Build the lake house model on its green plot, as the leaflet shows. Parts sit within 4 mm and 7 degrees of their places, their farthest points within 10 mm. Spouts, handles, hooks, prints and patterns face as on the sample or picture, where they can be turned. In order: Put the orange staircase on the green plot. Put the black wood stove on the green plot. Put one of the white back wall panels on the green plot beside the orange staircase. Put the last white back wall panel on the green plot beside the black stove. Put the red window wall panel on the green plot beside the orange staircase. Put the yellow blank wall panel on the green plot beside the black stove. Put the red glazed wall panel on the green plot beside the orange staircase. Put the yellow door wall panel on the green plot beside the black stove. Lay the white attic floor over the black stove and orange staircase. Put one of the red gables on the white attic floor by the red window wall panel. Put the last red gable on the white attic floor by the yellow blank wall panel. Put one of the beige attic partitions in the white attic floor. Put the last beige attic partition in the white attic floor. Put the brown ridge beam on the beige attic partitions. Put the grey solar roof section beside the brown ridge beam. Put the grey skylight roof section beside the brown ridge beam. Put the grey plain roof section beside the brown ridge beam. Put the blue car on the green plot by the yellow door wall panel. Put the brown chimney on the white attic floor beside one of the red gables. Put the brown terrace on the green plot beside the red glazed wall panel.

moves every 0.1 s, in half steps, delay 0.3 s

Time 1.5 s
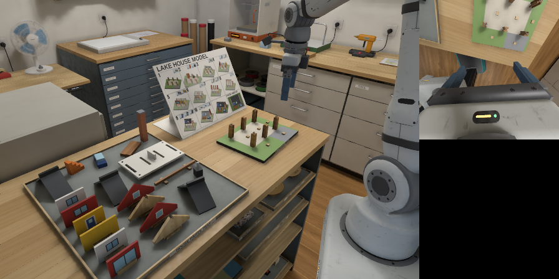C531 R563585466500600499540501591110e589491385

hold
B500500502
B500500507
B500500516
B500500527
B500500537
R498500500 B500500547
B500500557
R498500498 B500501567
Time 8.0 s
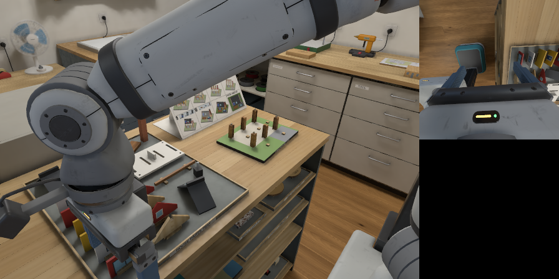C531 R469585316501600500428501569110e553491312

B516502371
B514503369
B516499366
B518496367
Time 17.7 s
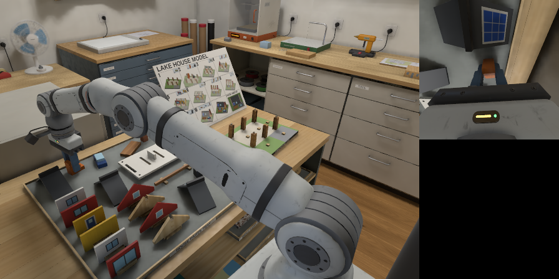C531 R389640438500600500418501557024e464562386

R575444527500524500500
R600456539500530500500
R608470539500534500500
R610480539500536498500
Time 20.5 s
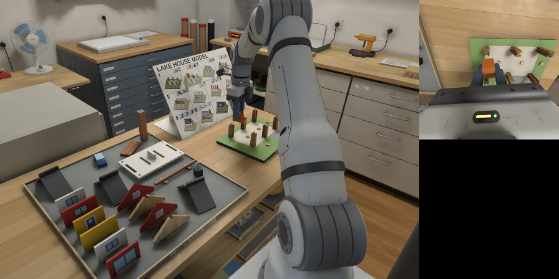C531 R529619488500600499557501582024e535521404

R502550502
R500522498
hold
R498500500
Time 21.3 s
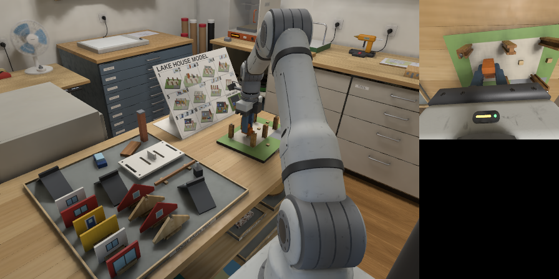C531 R536634491500600499563501577024e539529411

R502512498
R502512500
R502510500
R502506502
R500502502
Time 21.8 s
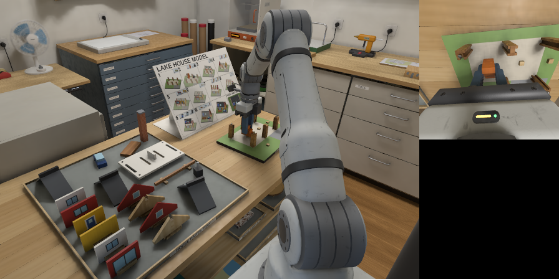C531 R536636491501600499563500577024e539530412

R498502502
R498502500
hold
R500502498
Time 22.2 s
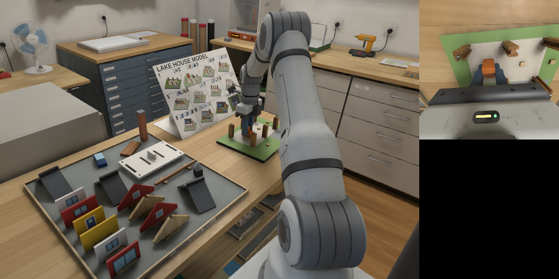C531 R537637491501600499563501577024e539530412

R502502498
R502502500
R502504502
hold
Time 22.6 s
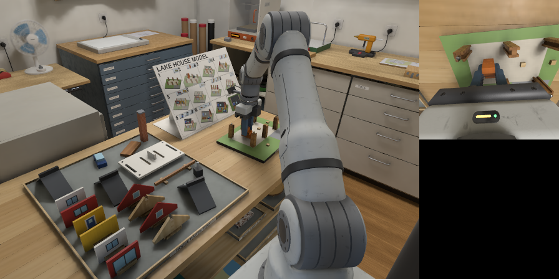C531 R536637491501600499563500577024e539530412

R500506500
R500506500
R500506500
hold
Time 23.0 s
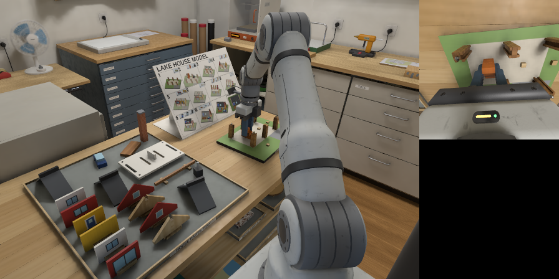C531 R536638491501600499564501577023e539530412

hold
R500502500
R500498500500500500510
hold
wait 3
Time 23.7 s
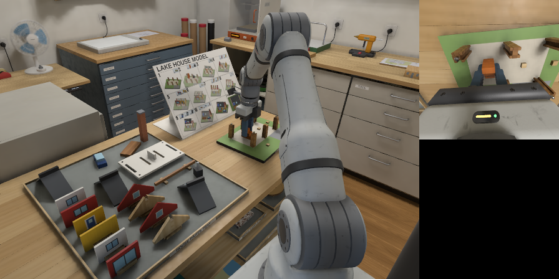C531 R536638491500600499563500577023e539530412

hold
R500480500
R500458498
R494434492500502500500
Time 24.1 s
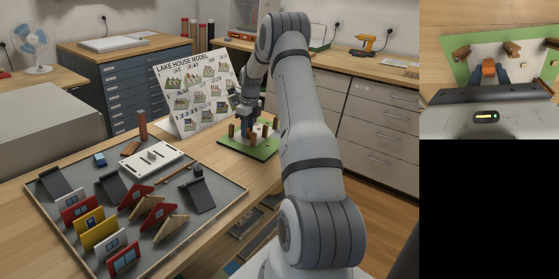C531 R536638491501600499563500577033e539530412

R485428479500504500503
R462442452500510500500
R441466425500514500503
R428486411500516500500
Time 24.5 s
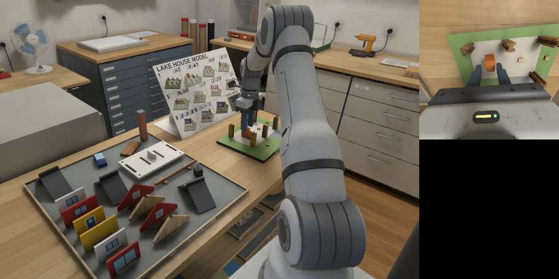C531 R535627489501600499565500576035e539524408

R426494409500518500500
R428498409498518500500
R428498409498518500504
R426498409498518502500
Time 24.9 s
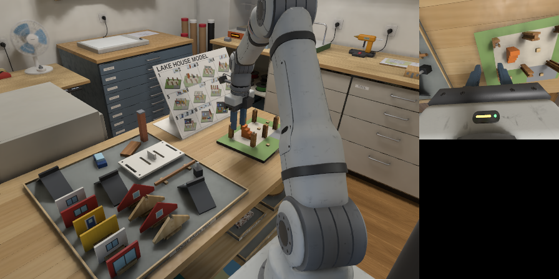C531 R524623475501600500571500570038e535515399

R426500409500518502500
R428500409500518500500
R428500409500518500504
R432508413498516502500
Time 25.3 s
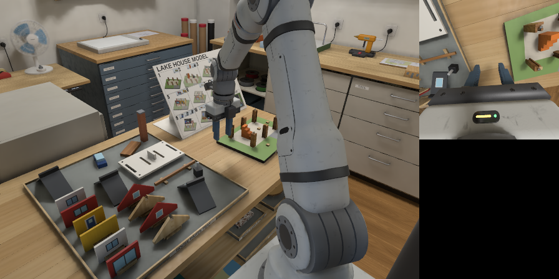C531 R509622456501600499580500560042e528507387

R439520423498514502500
R460528450498510500500
R479530475
R494520492
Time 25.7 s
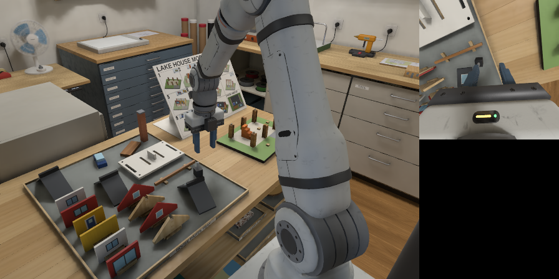C531 R494624436501600499587500549046e522502376

R500508498500500502500
hold
hold
R500514502
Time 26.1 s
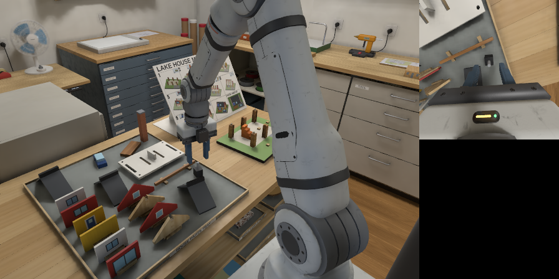C531 R491628433501600499588500547046e520503376

R500532500
R500548500
R500554500
R500546500
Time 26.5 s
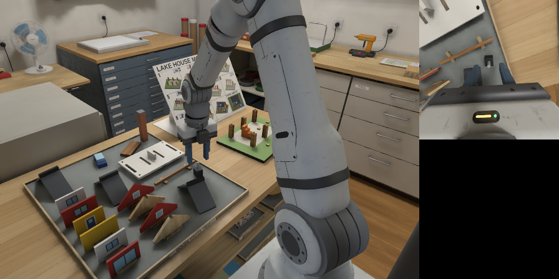C531 R491631433500600499588500547046e519504378

R500534498
R500516498
hold
hold
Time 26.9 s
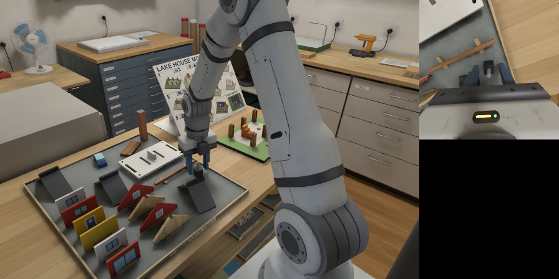C531 R491641433500600499588500547046e516508384

R500500500500500500460
R500500500500500500460
R500500500500500500460
hold
R500500500500500500464
hold
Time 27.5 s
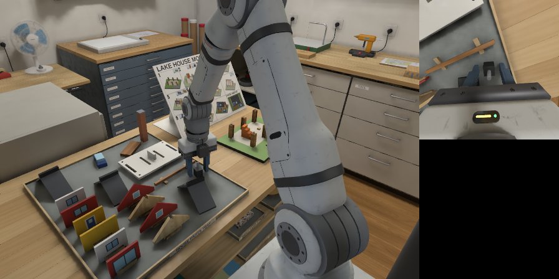C531 R491641433500600499588500547041e516508384

hold
hold
hold
hold
